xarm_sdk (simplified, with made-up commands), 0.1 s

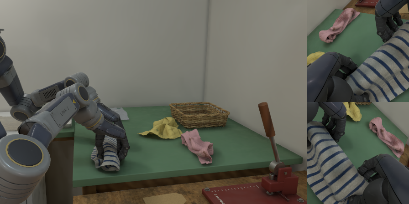R 465 -19 28, 1 9 -100, 94 33 4, 27, tips 16 28 124, 21 73 126, 4 66 124, -12 63 122, -28 65 109. L 475 114 27, 1 -9 -100, -94 34 -4, 35, tips 17 -24 124, 21 -76 125, 4 -71 125, -13 -68 122, -28 -70 109. Base. Camera 372 -865 385, 25 94 -21, 97 -26 2
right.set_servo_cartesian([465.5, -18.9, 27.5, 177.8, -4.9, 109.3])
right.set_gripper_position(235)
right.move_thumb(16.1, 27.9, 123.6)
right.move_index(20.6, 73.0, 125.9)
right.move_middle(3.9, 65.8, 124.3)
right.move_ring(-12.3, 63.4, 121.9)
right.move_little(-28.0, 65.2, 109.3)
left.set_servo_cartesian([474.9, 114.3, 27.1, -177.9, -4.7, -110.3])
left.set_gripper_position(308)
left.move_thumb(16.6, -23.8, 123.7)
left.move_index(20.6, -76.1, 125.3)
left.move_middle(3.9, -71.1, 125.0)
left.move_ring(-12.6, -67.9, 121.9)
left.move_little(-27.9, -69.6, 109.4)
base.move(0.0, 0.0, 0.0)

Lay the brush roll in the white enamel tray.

right.set_servo_cartesian([465.5, -18.4, 35.9, 177.8, -4.9, 109.5])
right.set_gripper_position(106)
right.move_thumb(16.1, 42.1, 119.7)
right.move_index(20.6, 60.2, 122.6)
right.move_middle(4.0, 63.6, 123.5)
right.move_ring(-12.3, 64.2, 121.9)
right.move_little(-27.9, 65.1, 109.3)
left.set_servo_cartesian([474.6, 113.8, 36.5, -177.8, -4.8, -110.6])
left.set_gripper_position(178)
left.move_thumb(16.2, -37.8, 120.6)
left.move_index(20.6, -64.1, 123.3)
left.move_middle(4.1, -67.4, 124.1)
left.move_ring(-12.6, -67.9, 121.8)
left.move_little(-27.8, -69.4, 109.4)
